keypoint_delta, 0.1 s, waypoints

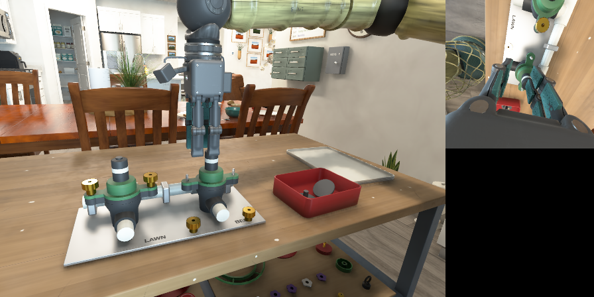R -34 137 453, 0 100 0, -31 0 95, 38. Camera 1105, 1 31 95, 100 -4 0

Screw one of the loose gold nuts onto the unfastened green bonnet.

R477535451499501500500501500
